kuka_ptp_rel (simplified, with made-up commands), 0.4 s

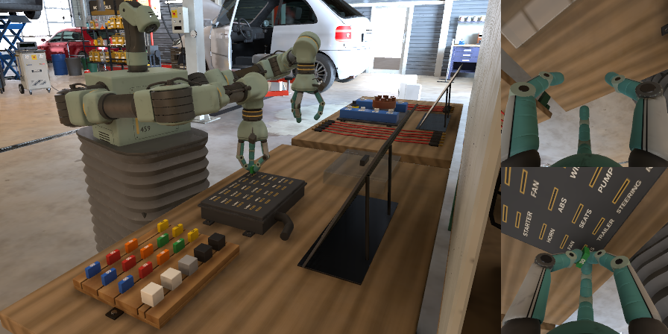R joints 97 -8 -89 90 -119 109 50, 386 147 936, 0 0 -100, -97 -23 0, 3, tips 0 -11 145, 5 7 143, -5 7 143. L joints 131 78 -108 112 -125 136 -92, 359 441 1041, 0 0 -100, 24 -97 0, 71, tips 0 43 146, 37 -22 146, -37 -22 146. Torso joints 305. Base. Camera 1135 -645 1334, -65 68 -34, 72 69 -1

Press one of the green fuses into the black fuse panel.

R: PTP_REL {A1 -0.87, A2 -0.08, A3 -0.59, A4 0.08, A5 -0.50, A6 -0.65, A7 0.43}
R: GRIP(46.2)
L: PTP_REL {A1 -0.08, A2 -0.05, A3 -0.03, A4 -0.16, A5 0.02, A6 -0.09, A7 -0.06}
L: GRIP(71.2)
